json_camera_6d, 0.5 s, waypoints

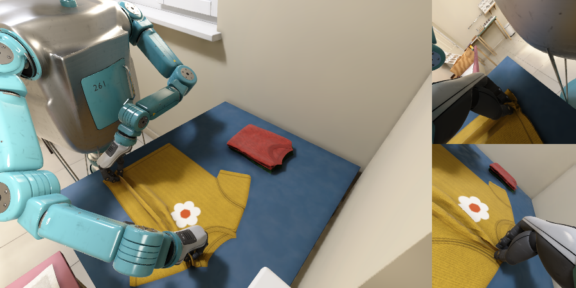R -62 278 564, -3 75 66, 80 -38 47, 1, tips 15 35 125, 22 49 125, 6 51 126. L -334 108 749, -3 76 65, 68 -46 57, 0, tips 14 -37 125, 21 -50 126, 6 -49 125. Base. Camera 598, 3 -76 -65
{"right": {"position": [-0.062, 0.278, 0.564], "rotation": [-0.603, -0.537, 0.590, 0.797, -0.377, 0.472], "gripper": 0.001, "thumb": [0.015, 0.035, 0.125], "index": [0.022, 0.049, 0.125], "middle": [0.006, 0.051, 0.126]}, "left": {"position": [-0.334, 0.108, 0.749], "rotation": [-0.733, -0.459, 0.502, 0.680, -0.462, 0.569], "gripper": 0.000, "thumb": [0.014, -0.037, 0.125], "index": [0.021, -0.050, 0.126], "middle": [0.006, -0.049, 0.125]}, "base": [0.000, 0.000, 0.000]}

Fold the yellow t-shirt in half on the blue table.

{"right": {"position": [-0.059, 0.269, 0.559], "rotation": [-0.604, -0.538, 0.588, 0.796, -0.377, 0.473], "gripper": 0.000, "thumb": [0.019, 0.073, 0.106], "index": [0.018, 0.026, 0.113], "middle": [0.005, 0.040, 0.119]}, "left": {"position": [-0.335, 0.100, 0.741], "rotation": [-0.733, -0.460, 0.501, 0.680, -0.463, 0.569], "gripper": 0.000, "thumb": [0.020, -0.075, 0.105], "index": [0.018, -0.026, 0.113], "middle": [0.005, -0.038, 0.118]}, "base": [0.000, 0.000, 0.000]}
